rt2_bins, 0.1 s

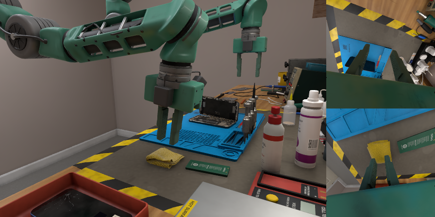R 463 -144 46, -16 0 -99, 99 -1 -16, 22. L 517 363 144, 0 0 -100, 100 1 0, 56. Camera 701 -514 228, -54 81 -23, 84 54 -4

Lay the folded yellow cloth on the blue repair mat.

0 119 129 128 128 114 128 202 128 128 128 128 128 128 119
